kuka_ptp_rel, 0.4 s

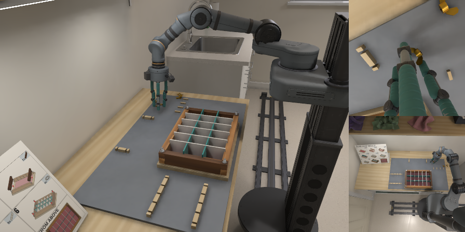R joints 29 -39 69 63 -6 55 -28, 671 44 48, 1 12 -99, 30 -95 -11, 45. Torso joints 873. Base. Camera 205 1134 671, 29 -81 -50, -95 -31 -3

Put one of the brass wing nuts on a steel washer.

PTP_REL {A1 16.79, A2 -11.65, A3 4.11, A4 4.86, A5 39.42, A6 0.03, A7 -26.47}
GRIP(40.9)
